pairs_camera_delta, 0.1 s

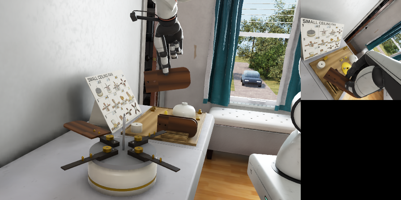R 58 -117 1036, 11 96 24, 1 -24 97, 0, tips 21 55 176, 33 76 178, 9 76 177, -14 60 80, -31 59 72. Base. Camera 432, 5 -97 -23

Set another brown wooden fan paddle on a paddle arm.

position x=-22 y=+0 z=-42 rotation rx=-0.8 ry=-14.8 rz=-13.4 grip=-1 thumb thumb_x=+2 thumb_y=+16 thumb_z=-5 index index_x=-2 index_y=-8 index_z=-3 middle middle_x=-1 middle_y=-7 middle_z=-4 ring ring_x=+0 ring_y=+0 ring_z=+0 little little_x=+1 little_y=+0 little_z=+0 | base forward=+0 left=+0 turn_left=+0.0
